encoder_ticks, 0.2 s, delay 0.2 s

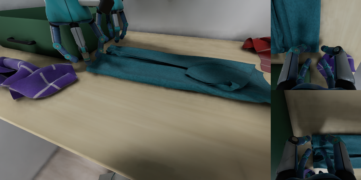R joints 101 7 -100 38 -64 76 29, 563 12 850, 1 0 -100, -95 -31 -1, 42, tips 0 -28 123, 28 0 123, 0 28 123, -28 0 123. L joints 88 38 -81 103 -91 81 -79, 422 84 848, 0 0 -100, -95 -32 0, 42, tips 0 28 124, 27 0 123, 0 -27 123, -27 0 123. Torso joints 373. Base. Head -8 45. Camera 158 -12 966, 70 -10 -71, -14 -99 0
3198,2125,906,2485,1315,2911,2380,42,0,-28,123,28,0,123,0,28,123,-28,0,123,3046,2485,1121,3223,1013,2965,1150,42,0,28,124,27,0,123,0,-27,123,-27,0,123,373,0,0,2048,1956,2560

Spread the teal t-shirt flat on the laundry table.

3170,2092,901,2431,1308,2904,2356,42,0,-28,123,28,0,123,0,28,123,-28,0,123,3026,2474,1106,3212,988,2947,1148,41,0,28,123,27,0,123,0,-27,123,-27,0,123,373,0,0,2048,1956,2560
